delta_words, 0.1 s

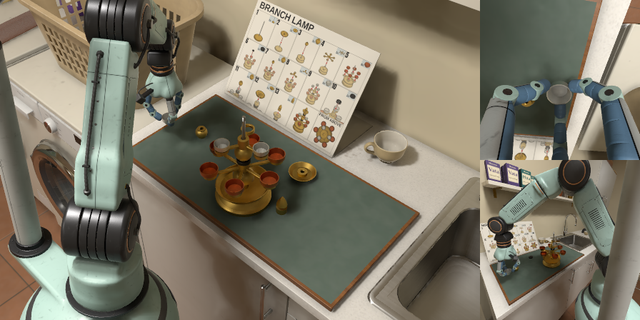R -197 928 1143, 0 100 0, -41 0 91, 31, tips 0 -24 146, 19 11 145, -21 13 146. Base. Camera 1014, 0 69 72, 100 0 0

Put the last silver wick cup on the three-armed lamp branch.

R right 36 up 30 near 21 tipaway 0 close 15t500506497i492496497m509494496 B500500500
